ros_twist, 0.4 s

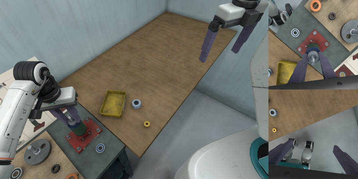R 410 -161 317, 0 0 -100, 0 -100 0, 128. L 432 427 152, 0 0 -100, 14 99 0, 35. Base. Camera 95 249 658, 61 -16 -78, -31 -95 -6

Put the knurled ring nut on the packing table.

right_twist: {linear: {x: 0.000, y: 0.000, z: 0.000}, angular: {x: 0.00, y: 0.00, z: 0.00}}
right_gripper: {position: 0.128}
left_twist: {linear: {x: 0.000, y: 0.000, z: 0.000}, angular: {x: 0.00, y: 0.00, z: 2.04}}
left_gripper: {position: 0.025}
cmd_vel: {linear: {x: 0.000, y: 0.000}, angular: {z: 0.000}}
